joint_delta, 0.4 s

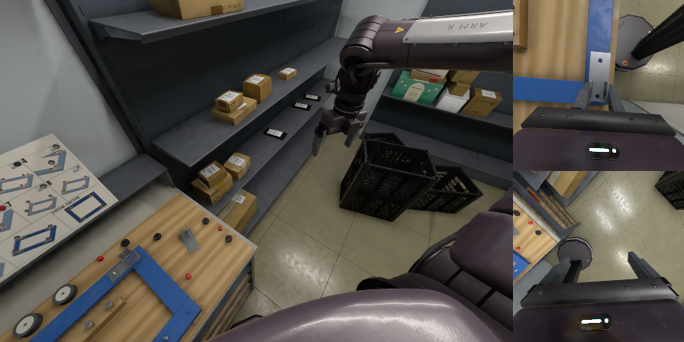R joints -28 130 23 98 -72 33 121, 469 -394 415, 0 0 -100, 0 -100 0, 110. L joints 30 111 -127 101 15 27 -155, 34 503 109, 21 -32 -92, -83 -56 0, 31. Torso joints 922. Base. Camera 129 -25 792, 64 -23 -74, -34 -94 0

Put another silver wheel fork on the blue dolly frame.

R500500500500500500500500 L464477521484530500526469 B500500500
